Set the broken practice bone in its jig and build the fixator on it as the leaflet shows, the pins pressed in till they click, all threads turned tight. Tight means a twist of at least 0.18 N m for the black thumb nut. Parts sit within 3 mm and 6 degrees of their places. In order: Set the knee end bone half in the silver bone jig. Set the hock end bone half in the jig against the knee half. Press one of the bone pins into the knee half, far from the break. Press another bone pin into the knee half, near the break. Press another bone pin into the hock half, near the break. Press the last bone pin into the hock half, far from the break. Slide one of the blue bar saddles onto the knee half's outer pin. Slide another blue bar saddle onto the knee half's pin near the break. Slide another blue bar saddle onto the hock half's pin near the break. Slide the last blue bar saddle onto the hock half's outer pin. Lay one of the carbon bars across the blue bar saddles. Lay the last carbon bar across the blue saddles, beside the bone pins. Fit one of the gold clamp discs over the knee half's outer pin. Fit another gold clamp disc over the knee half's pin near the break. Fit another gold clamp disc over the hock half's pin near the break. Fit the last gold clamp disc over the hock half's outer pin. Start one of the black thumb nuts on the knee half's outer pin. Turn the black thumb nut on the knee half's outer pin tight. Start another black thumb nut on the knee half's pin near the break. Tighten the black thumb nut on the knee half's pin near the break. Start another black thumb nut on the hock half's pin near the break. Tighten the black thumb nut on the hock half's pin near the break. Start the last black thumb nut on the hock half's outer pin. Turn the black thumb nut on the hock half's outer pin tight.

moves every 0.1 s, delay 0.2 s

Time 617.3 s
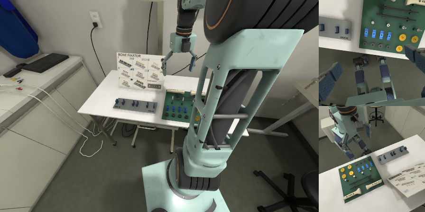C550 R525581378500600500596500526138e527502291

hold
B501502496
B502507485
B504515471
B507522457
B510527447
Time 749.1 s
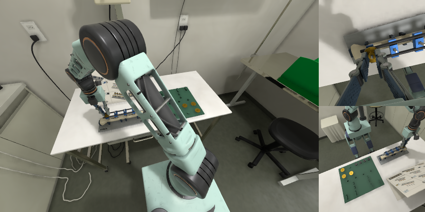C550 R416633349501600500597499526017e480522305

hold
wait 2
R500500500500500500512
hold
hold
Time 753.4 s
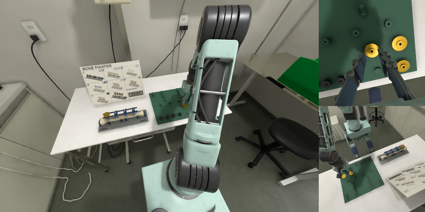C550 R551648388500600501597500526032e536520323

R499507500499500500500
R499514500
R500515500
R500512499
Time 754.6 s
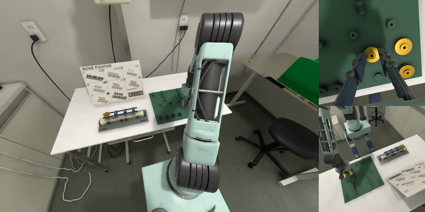C550 R551654388500600500597500526031e536523327

R500500500500500500478
hold
R500500500
hold
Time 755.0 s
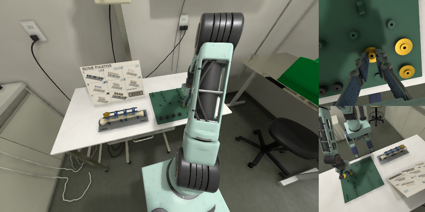C550 R551655388500600500597500526017e536523327

hold
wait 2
R488496496
R474491492
R462486489
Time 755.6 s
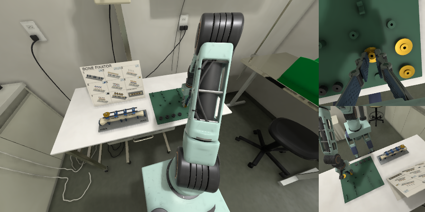C550 R550655387500600500597500525017e535522326

R455484488
R452483487
R451483486
R452483486
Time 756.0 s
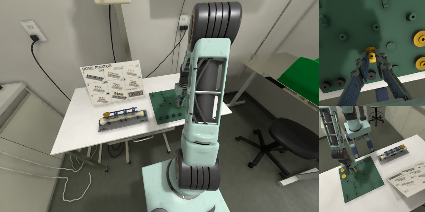C550 R533648383500600500597500526017e526516319

R452483487
R452483487
R451483487
R452483487
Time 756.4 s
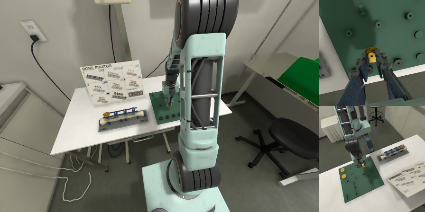C550 R512641376501600500597499526017e518511311

R452483486
R452483487
R451483487
R451483487500500500500
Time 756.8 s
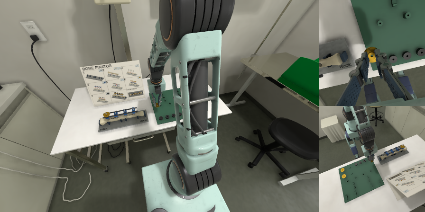C550 R491633370501600500597499526017e512509305

R452484486
R452484486
R452483487
R451483487
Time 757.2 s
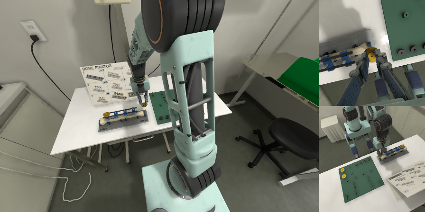C550 R470626364501600500597499526017e506508301

R452484486
R451484486
R453486487
R455499488
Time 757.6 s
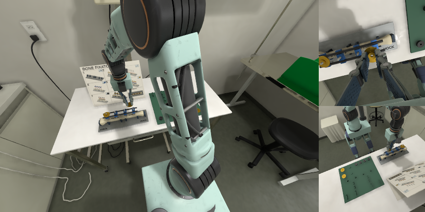C550 R449619358501600500597499526017e499510299

R461514489
R475523493
R489523497
R498517500
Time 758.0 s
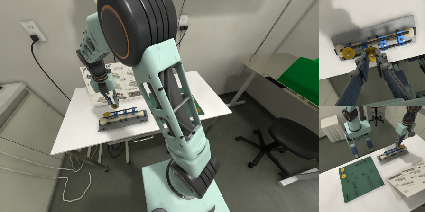C550 R431620353502600500597499526017e490515302

R501510500
R501504500
hold
hold
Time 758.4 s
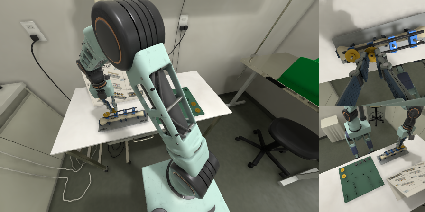C550 R430627353501600500597499526017e489516303

R500501500
R499503500
R499505500
R500505500
R501505500
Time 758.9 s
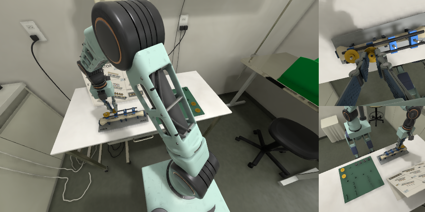C550 R429628353501600500597499526017e488516304

R500506500
R500506500
R500506500
R500506500
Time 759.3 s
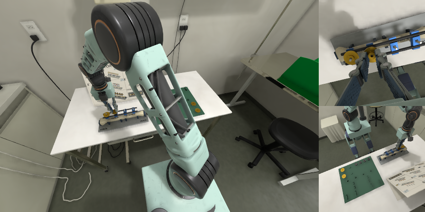C550 R429630353501600500597499526017e488517304

R500506500
R500505500
R500504500
R500500500
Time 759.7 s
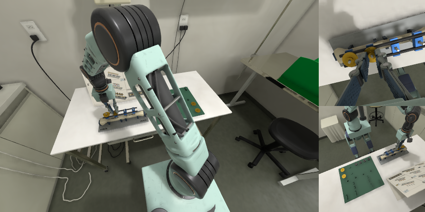C550 R430633353501600500597499526017e487518305

hold
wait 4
R500500500500500500512
hold
hold
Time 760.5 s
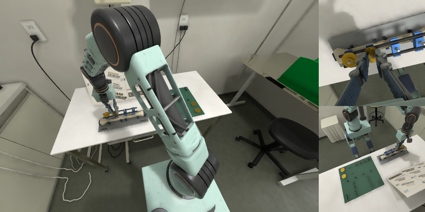C550 R430633353501600500597499526017e487518305

hold
hold
hold
R501487500
R505473501
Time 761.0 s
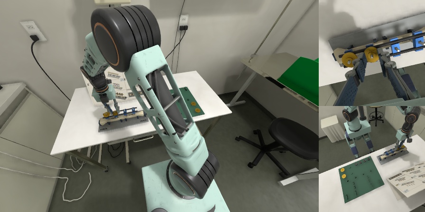C550 R430632352501600500597499526029e487518305

R518467503
R533472505500500500503
R545486507
R550501508
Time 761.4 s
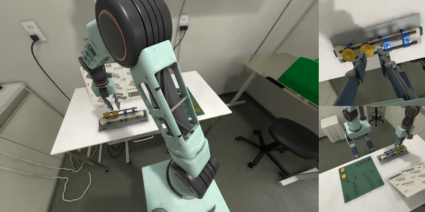C550 R437621354501600500597499526031e495512300

R552510508
R552511508
R552511508
R551511508
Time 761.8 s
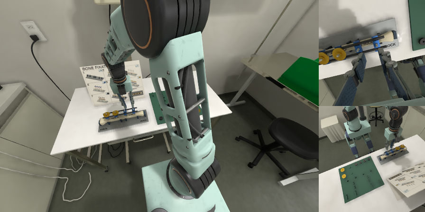C550 R459623357500600500597500526032e505507298

R551511508
R552510508
R552510507
R551511507
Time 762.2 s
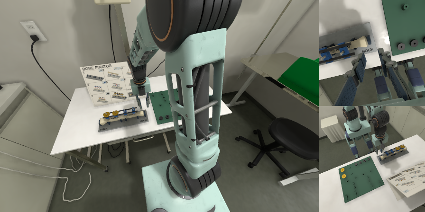C550 R482628361500600500597500526032e512506297

R550511508
R551511509
R553511508
R551511508
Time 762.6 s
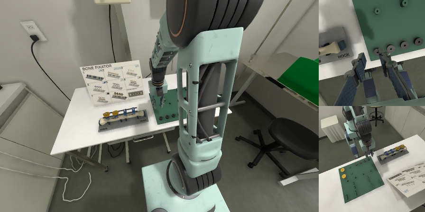C550 R505633365500600500597500526032e518506299

R552511507
R552511508
R551510508
R552511508
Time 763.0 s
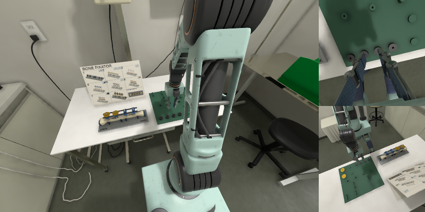C550 R530638369500600500597500526032e524507304

R552511508
R551511508
R552511508
R550511507
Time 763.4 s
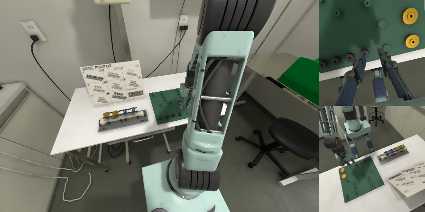C550 R550642372500600500597500526032e533511311

R544509506
R537508506
R527506505
R516504502
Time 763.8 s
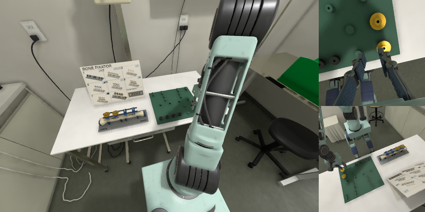C550 R569646375500600500597500526032e542516317

R507501501
hold
hold
R500500500
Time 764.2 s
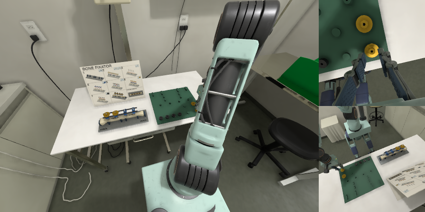C550 R574647376500600500597500526032e544518319

R500501500
R500507500
R500514500
R500515500
R499512500
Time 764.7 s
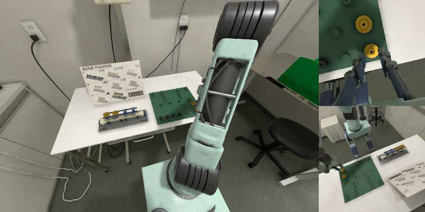C550 R574649376500600500597500526032e545519320

R500508500
R500505500
hold
hold
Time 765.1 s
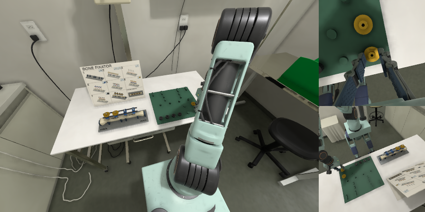C550 R574654376500600500597500526032e545521322

R500501500500500500490
R500501500500500500468
hold
hold
